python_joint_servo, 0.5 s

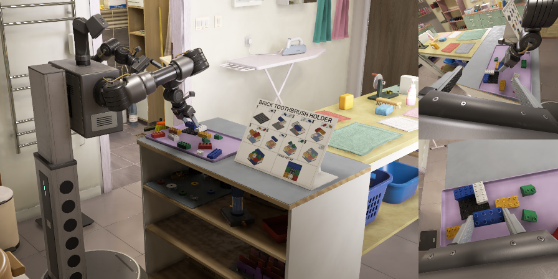R joints 107 7 -119 109 -58 -28 -2, 574 -46 76, 57 12 -81, 21 -98 1, 62. L joints 68 54 -36 132 -64 -4 -101, 505 166 291, 49 -75 -44, -85 -32 -42, 110. Torso joints 716. Base. Camera -842 -2090 870, 56 75 -33, 80 -60 0
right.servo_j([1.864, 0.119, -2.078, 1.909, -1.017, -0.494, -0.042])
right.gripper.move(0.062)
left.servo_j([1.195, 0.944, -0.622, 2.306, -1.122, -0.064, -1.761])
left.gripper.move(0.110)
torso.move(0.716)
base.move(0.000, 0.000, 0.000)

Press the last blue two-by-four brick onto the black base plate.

right.servo_j([1.807, 0.074, -2.070, 1.752, -0.933, -0.462, -0.219])
right.gripper.move(0.050)
left.servo_j([1.194, 0.944, -0.622, 2.306, -1.122, -0.063, -1.762])
